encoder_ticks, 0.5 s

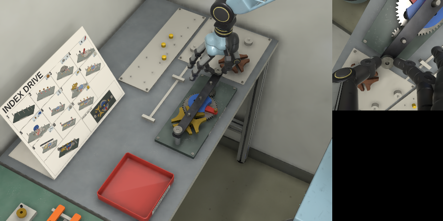R joints 51 33 37 112 -27 44 -34, 624 -218 88, 1 1 -100, 81 58 2, 22, tips 0 -24 176, 30 95 176, 0 21 178, -30 95 176. Torso joints 498. Base. Camera 154 940 1371, 32 -54 -78, -86 -51 0
2625,2420,2471,3319,1743,2550,1660,22,0,-24,176,30,95,176,0,21,178,-30,95,176,498,0,0,2048

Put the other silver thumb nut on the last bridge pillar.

2494,2381,2311,3320,1849,2520,2183,8,0,-15,173,30,95,176,0,8,173,-30,94,176,497,0,0,2048
